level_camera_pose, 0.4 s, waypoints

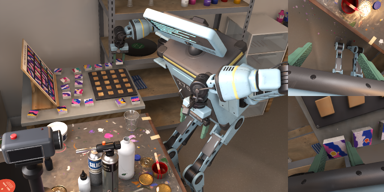R -118 976 1766, -4 99 15, -97 0 -23, 45. L 242 813 934, -1 100 1, -60 -2 80, 110. Base. Camera 1026, 3 58 81, 100 -5 0
R471744691496599515403500477045 L560703484499600501440498580110 B500500500

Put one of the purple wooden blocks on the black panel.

R467742675504599514405500532033
